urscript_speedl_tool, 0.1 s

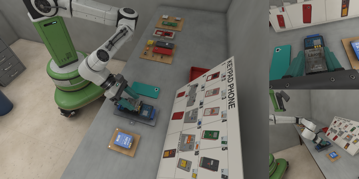R -18 542 365, 70 66 -25, -33 0 -94, 51. Base. Camera 618, -2 78 62, 100 2 0

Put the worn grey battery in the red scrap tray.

speedl(in_tool([0.020, -0.078, 0.002, 0.00, 0.00, 0.00]), a=5)
rq_move(144)
set_base([0.000, 0.000, 0.00])
